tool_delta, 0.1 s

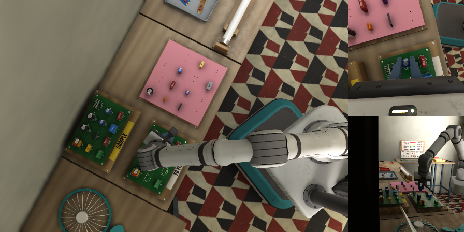R -26 1368 46, 24 92 32, 79 0 -61, 16. Camera 1430, 0 100 9, 100 0 0

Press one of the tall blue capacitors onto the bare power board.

R482498502508500483484
